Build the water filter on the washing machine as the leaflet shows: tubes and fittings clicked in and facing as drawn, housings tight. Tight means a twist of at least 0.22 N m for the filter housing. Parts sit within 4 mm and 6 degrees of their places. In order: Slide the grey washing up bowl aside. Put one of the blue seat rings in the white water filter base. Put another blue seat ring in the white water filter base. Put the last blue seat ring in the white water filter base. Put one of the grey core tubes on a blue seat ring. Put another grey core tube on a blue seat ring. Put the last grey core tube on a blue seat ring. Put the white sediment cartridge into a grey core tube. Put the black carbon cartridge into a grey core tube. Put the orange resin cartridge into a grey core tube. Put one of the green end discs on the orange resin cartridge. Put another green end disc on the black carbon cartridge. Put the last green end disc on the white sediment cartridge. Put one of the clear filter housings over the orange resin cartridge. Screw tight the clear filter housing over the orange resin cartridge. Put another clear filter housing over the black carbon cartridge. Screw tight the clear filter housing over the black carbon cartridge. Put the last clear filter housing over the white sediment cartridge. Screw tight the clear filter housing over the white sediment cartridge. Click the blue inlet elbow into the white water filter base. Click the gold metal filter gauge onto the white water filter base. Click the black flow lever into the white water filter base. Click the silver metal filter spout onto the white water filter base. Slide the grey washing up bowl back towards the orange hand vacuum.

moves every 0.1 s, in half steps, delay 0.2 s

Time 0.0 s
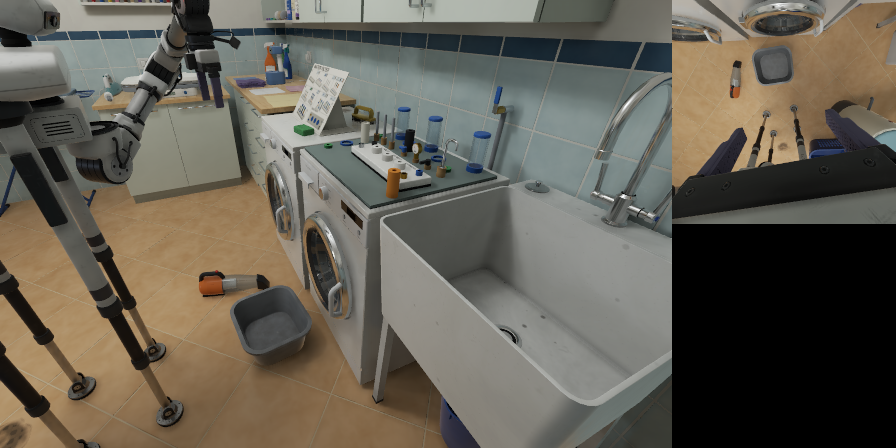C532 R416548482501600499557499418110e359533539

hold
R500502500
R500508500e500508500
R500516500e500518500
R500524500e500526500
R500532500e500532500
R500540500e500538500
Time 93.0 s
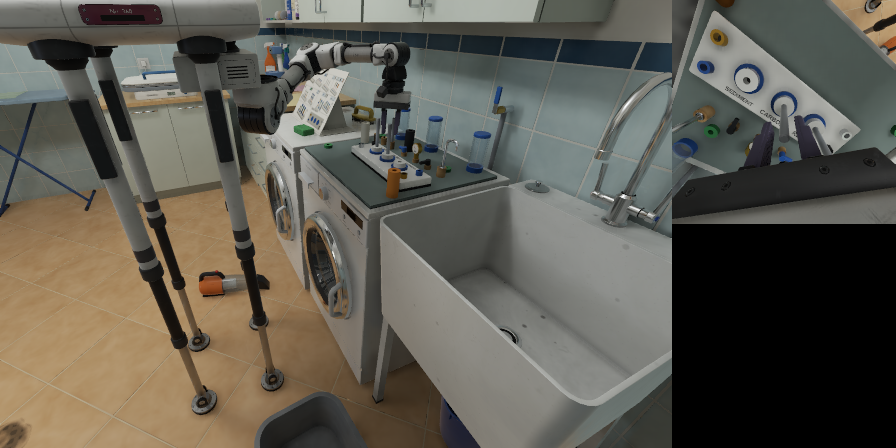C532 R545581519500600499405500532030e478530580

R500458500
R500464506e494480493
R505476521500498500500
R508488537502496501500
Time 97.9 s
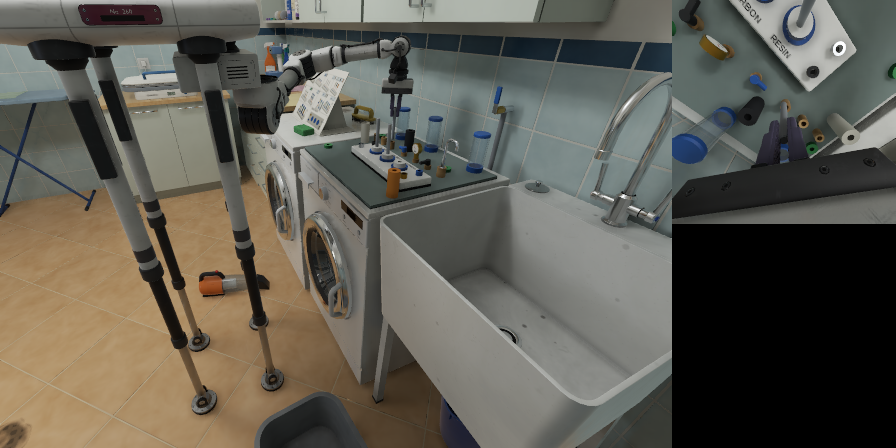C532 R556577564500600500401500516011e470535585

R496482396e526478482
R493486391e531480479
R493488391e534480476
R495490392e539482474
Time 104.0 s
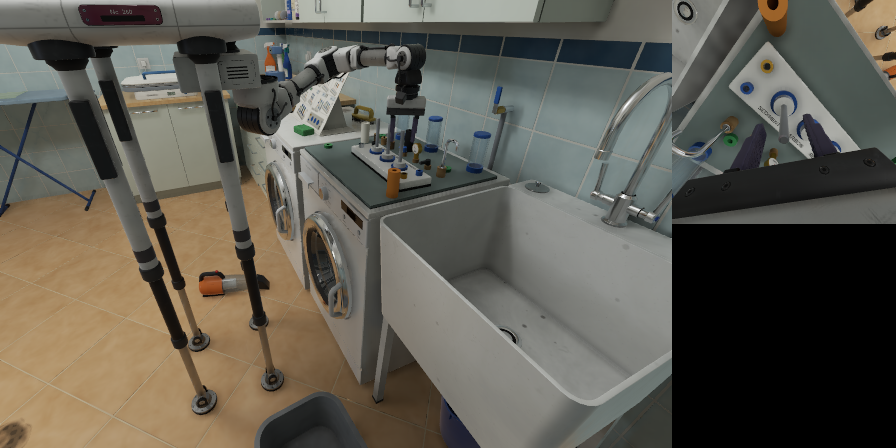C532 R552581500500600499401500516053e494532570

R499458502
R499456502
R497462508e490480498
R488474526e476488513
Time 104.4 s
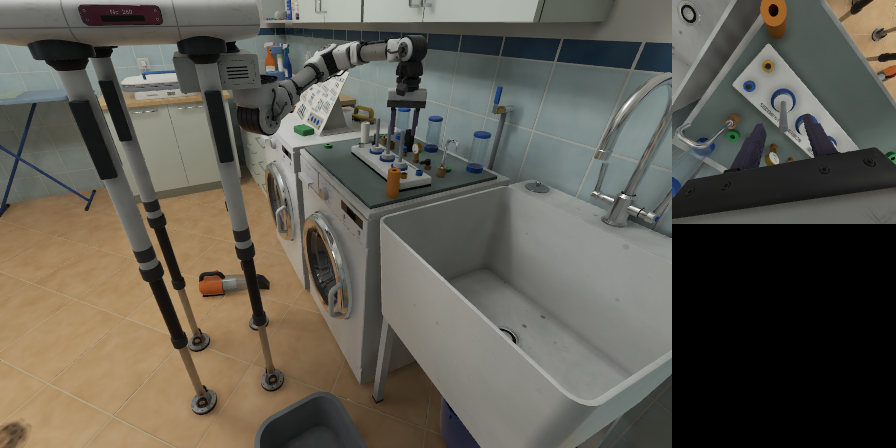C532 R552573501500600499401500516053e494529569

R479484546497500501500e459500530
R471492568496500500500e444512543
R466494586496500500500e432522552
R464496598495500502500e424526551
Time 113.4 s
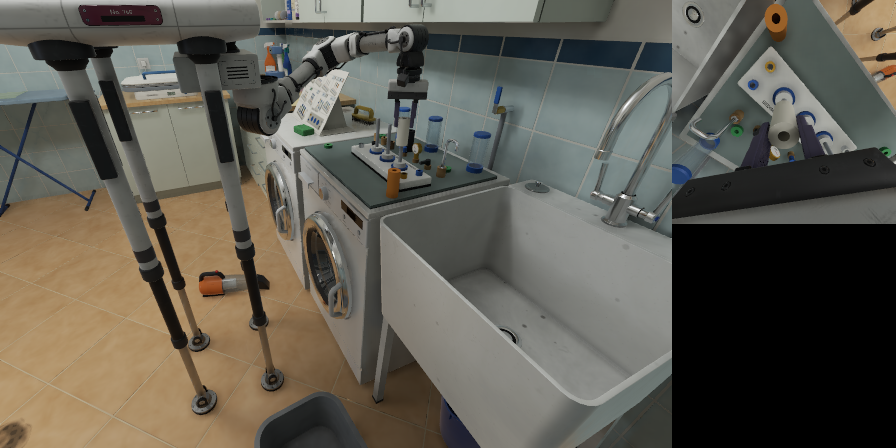C532 R552574500500600500401500515035e493526568

R500542500500500500500e504518506
R498528499e503512503
R498514499
R500504500
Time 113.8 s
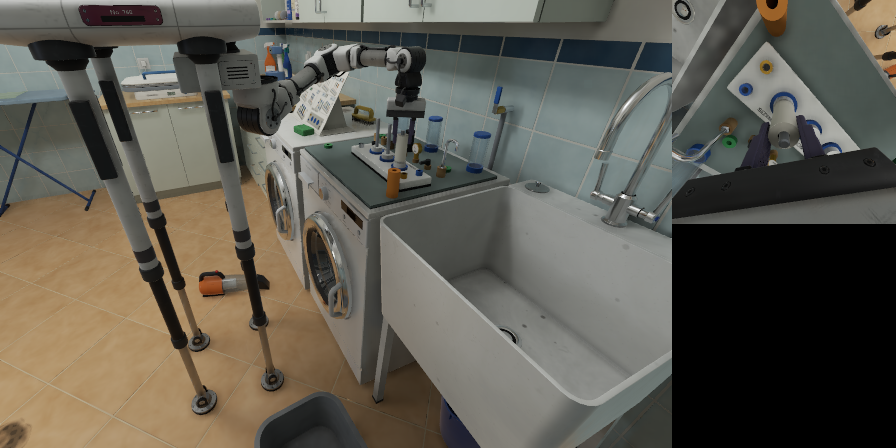C532 R552584500500600500401500516035e494531570

hold
hold
R501502498500500500517
hold
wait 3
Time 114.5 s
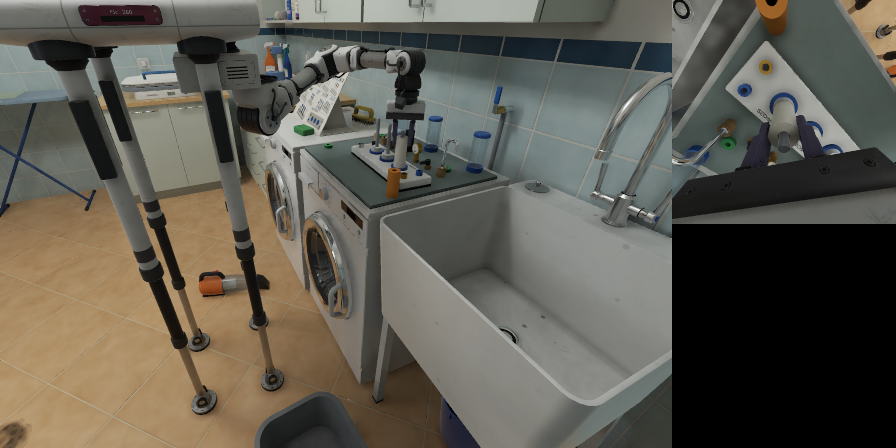C532 R552584500500600500401500516035e494531570

hold
R499490502
R499474502
R500458500
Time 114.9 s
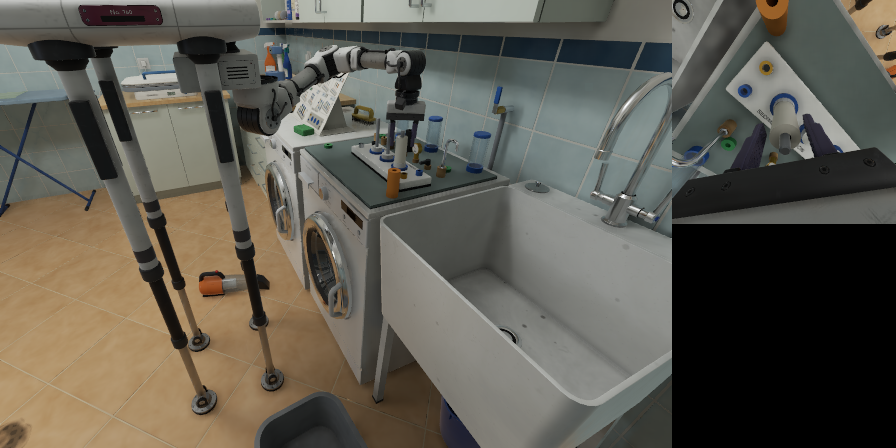C532 R552584500500600500401500516052e494531570

R500448500e497476490
R501452503e495474490
R504464506
R508478518499500502500
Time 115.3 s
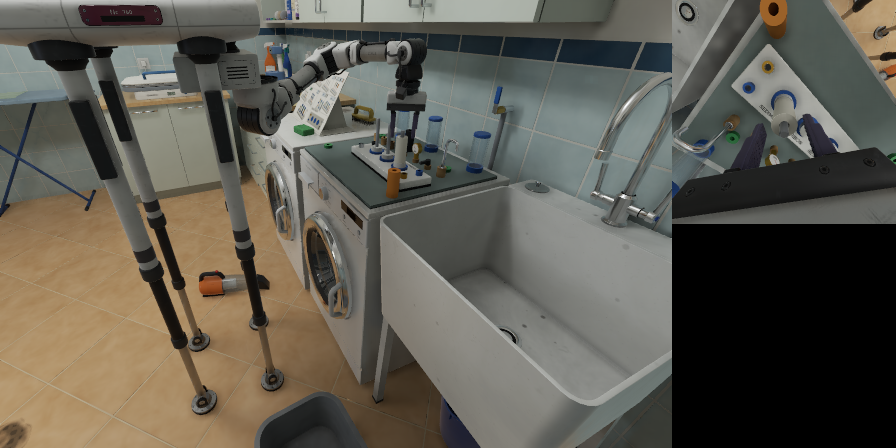C532 R552575500500600500401500516052e493526568

R515492535
R522504555
R531510573e481516523
R532512586498500499500e478516524
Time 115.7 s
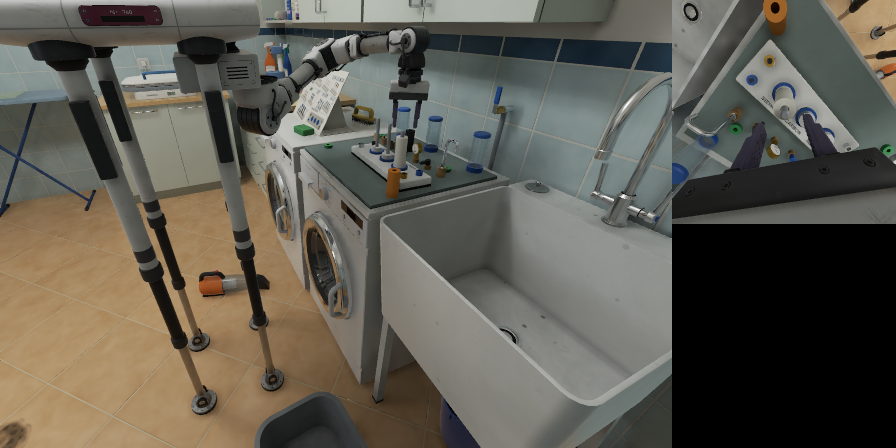C532 R555571505499600500401500516052e492527570

R531514595e476520525
R529518596e478524524
R526522597500500500500e482522521
R526526597e485522518
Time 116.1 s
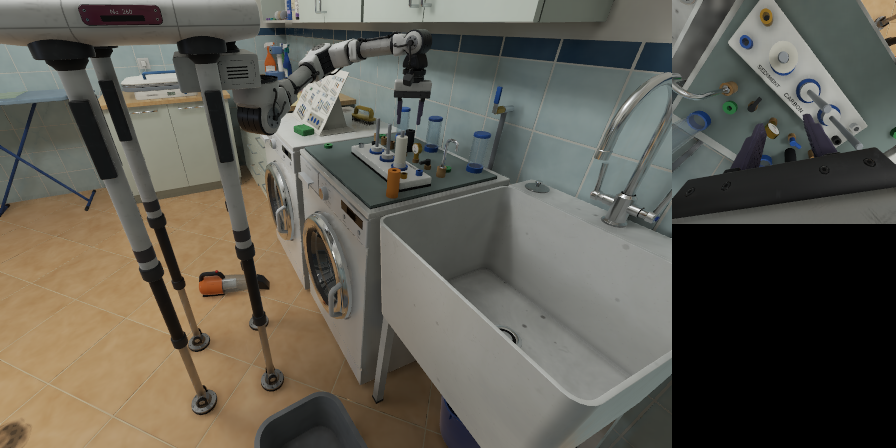C532 R562574525500600499401500516052e487532575

R527530595e488522515
R524530590e493524512
R523528583503500499500e497520509
R521526571e502518505
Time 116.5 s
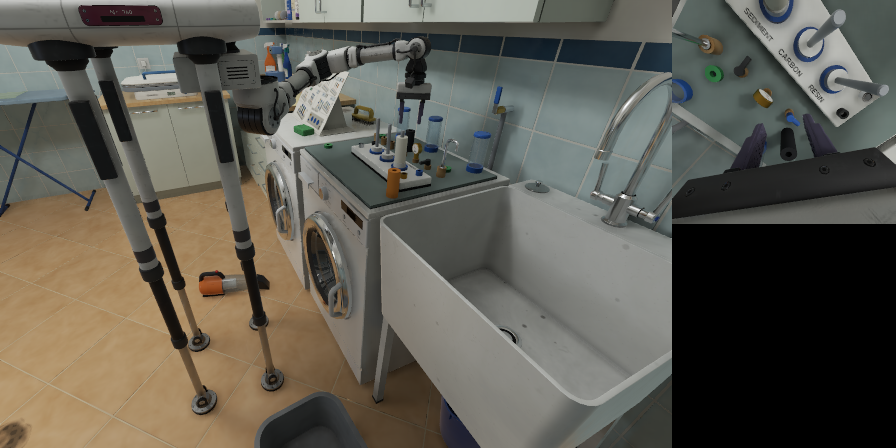C532 R567580546499600498401500516052e484537579

R519524558e503516503
R516522544e504510501
R511520529
R505516515
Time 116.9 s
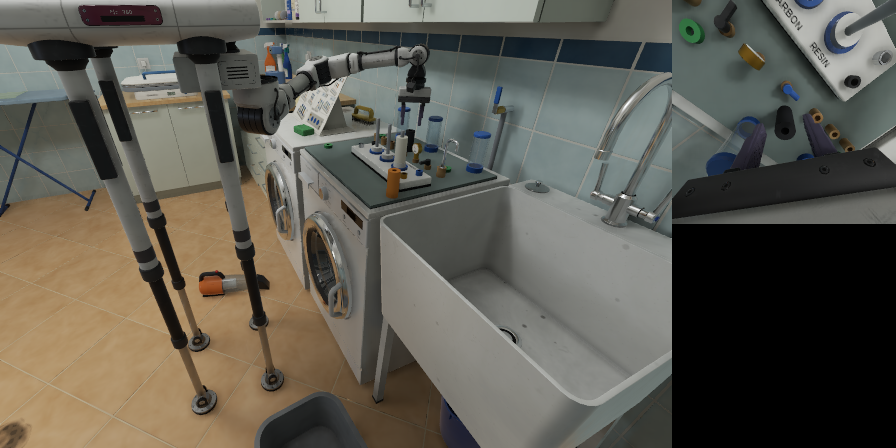C532 R572585560499600499401500516052e484541580

R502508505
hold
hold
hold
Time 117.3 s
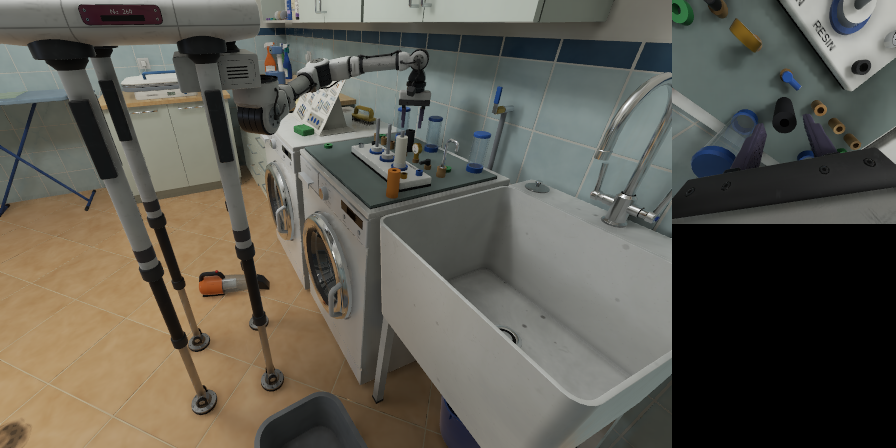C532 R573588563500600500401500516052e485542580

hold
R499516504502500501500
R500530506
R500536504
R499534502
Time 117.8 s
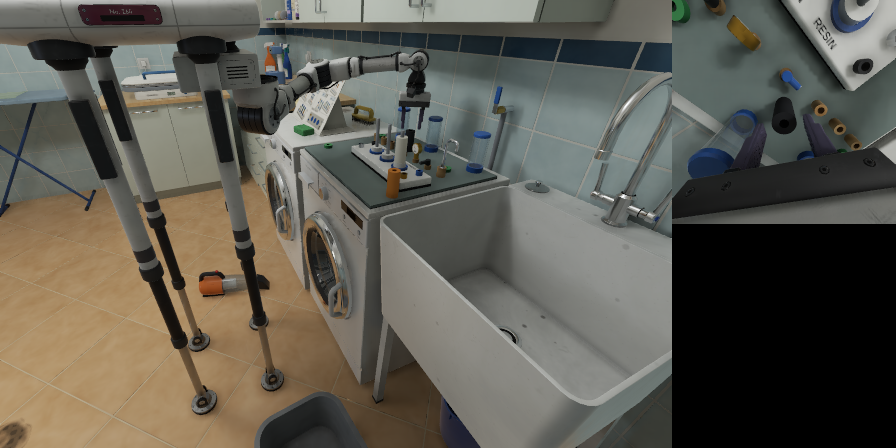C532 R573591564499600500401499516052e485543581

R500528500
R500520500
R500510500
R500504500
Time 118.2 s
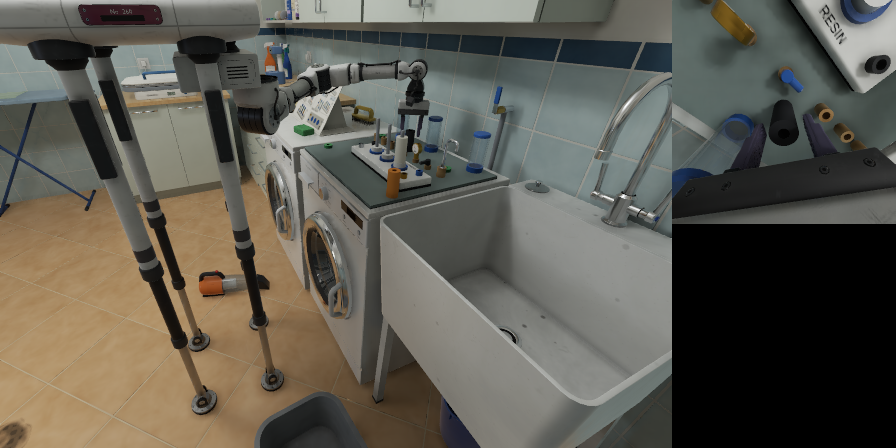C532 R573597564499600500401499516052e484547581

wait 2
R500500500500500500460
R500500500500500500460
R500500500500500500460
hold
R500500500500500500460
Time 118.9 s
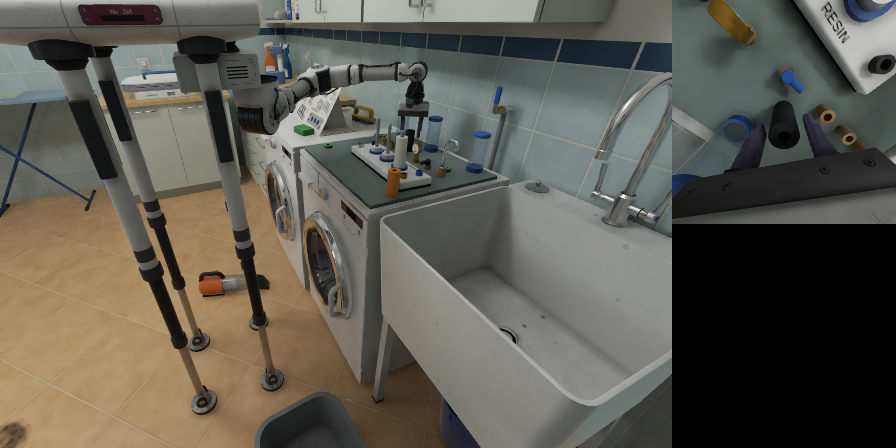C532 R573598564499600500401499516048e484547581

R500500500500500500465
R500498500
R499486497501500498500e494486500
R498472495e492480499
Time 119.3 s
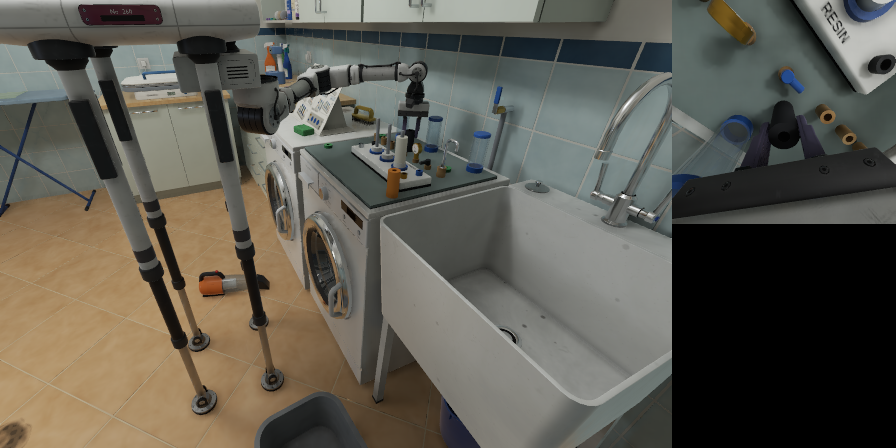C532 R573598564499600500401499516035e484547581

R491460484500502500500e494478498
R484450469500504500500e494474498
R476442451500504500500e491468497
R469438440500504500500e489466496
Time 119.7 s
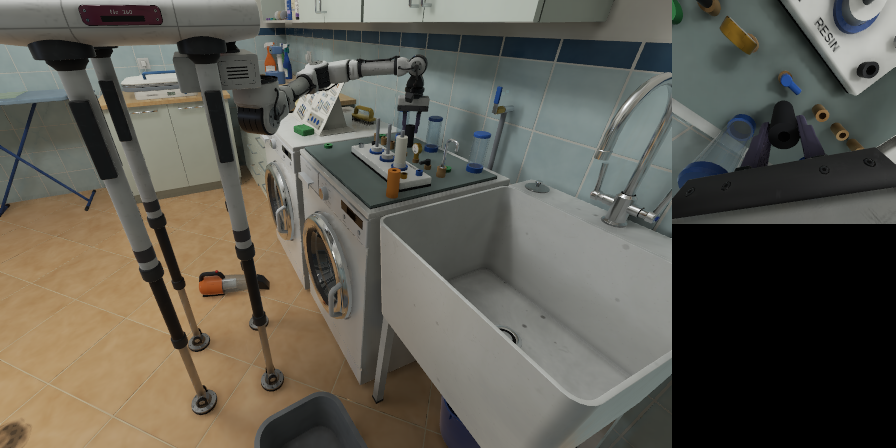C532 R571590560500600501402500518035e483542581

R462438435499506502500e489468496
R458438435499506502500e487464495
R455438437e485462494
R455436437498502499500e486464493
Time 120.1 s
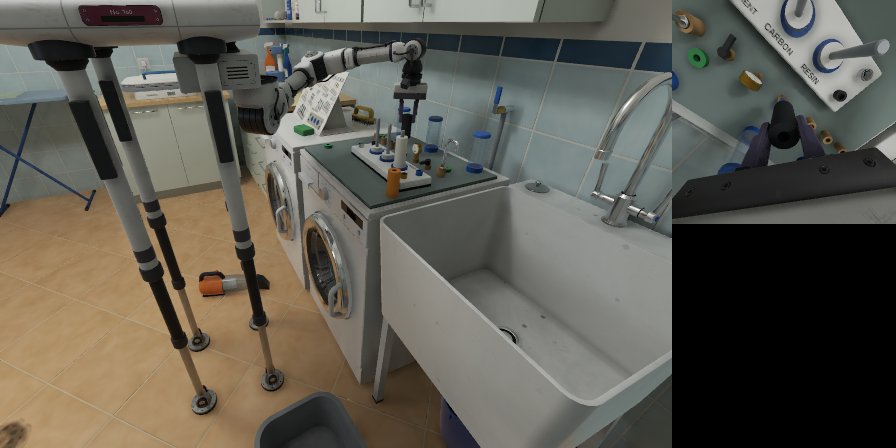C532 R563576547500600501402500521035e480534580

R456434439e489464490
R457436442499498502500e492462486
R462444446499496502500e495462485
R466454447499494502500
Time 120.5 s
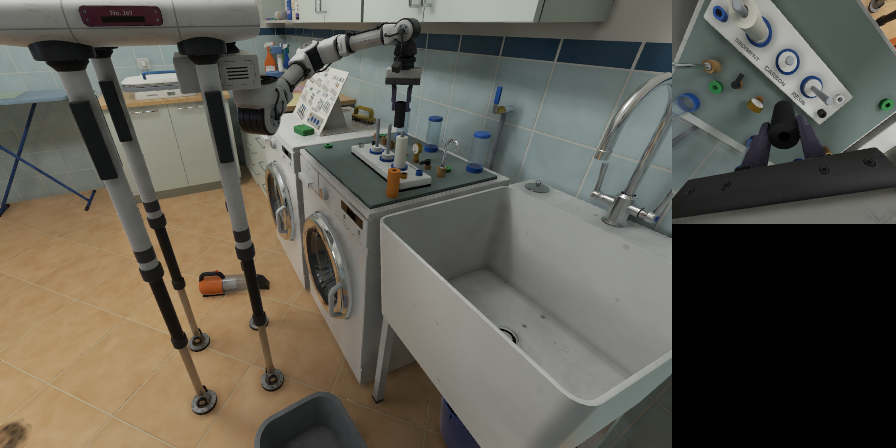C532 R553562533501600500402501522035e477526578

R471472451500494500500
R475488457500494500500
R483498466
R487504476497498501500
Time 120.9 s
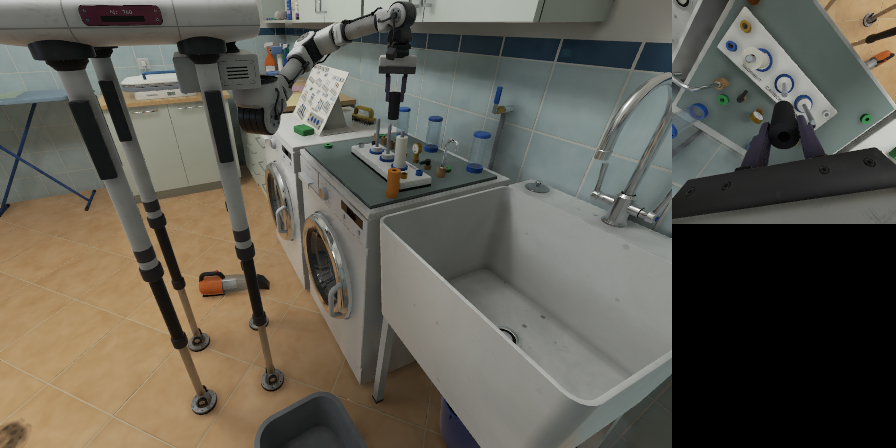C532 R547556523501600501402500517035e477521576

R494504487
R499502497500498500500
hold
hold
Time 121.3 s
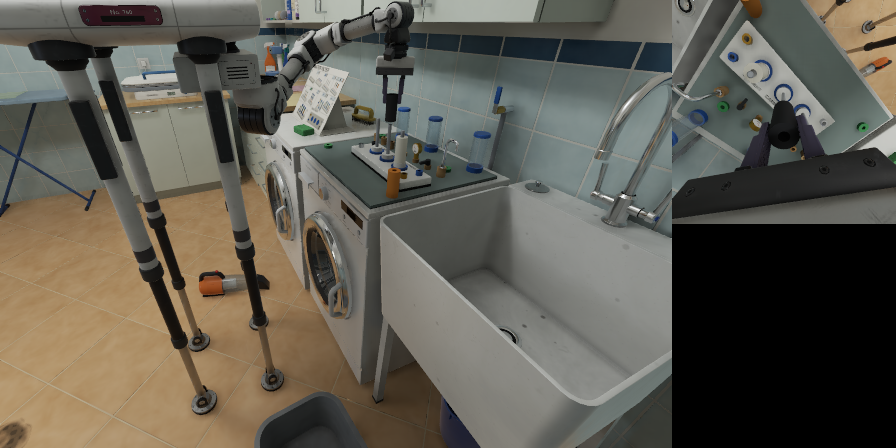C532 R545556519500600500401500516035e477521575

hold
R500502500
R500504500
R500508500e498496499
R500508500502500501500
R498508499
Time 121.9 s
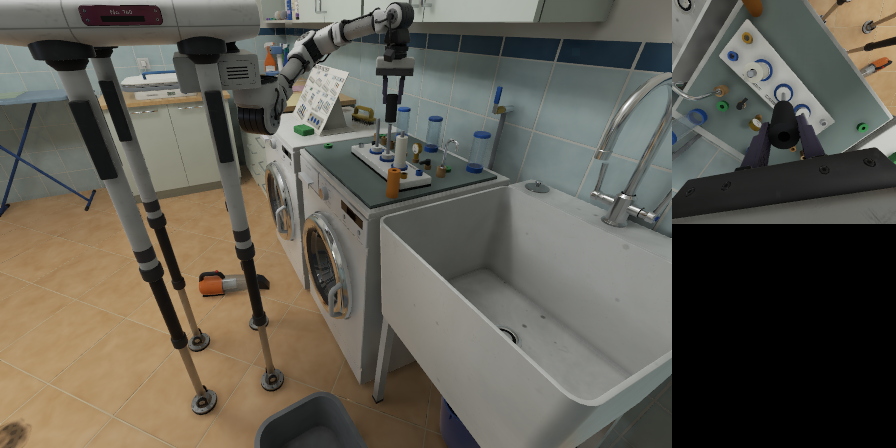C532 R545557519500600500401500516035e477521575

R499510497
R500512500
R500510500
R500508500
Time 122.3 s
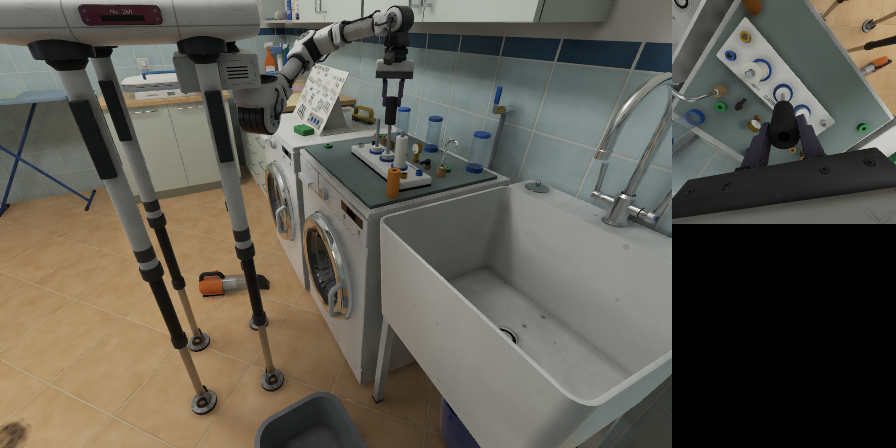C532 R545559519500600501401500516035e477521576

R500508500
R500506500
hold
hold
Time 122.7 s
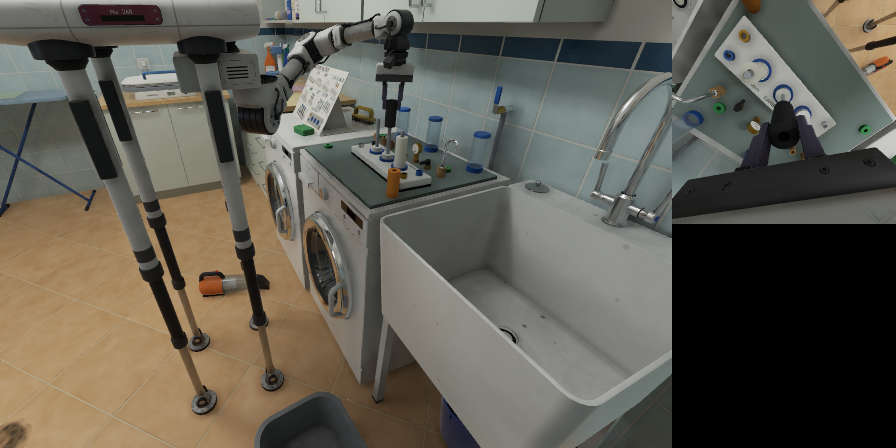C532 R545561519500600501401500516035e477522576

R500522500
R500544500e501518509
R500562500497502501500e500524511
R500570500e501530513
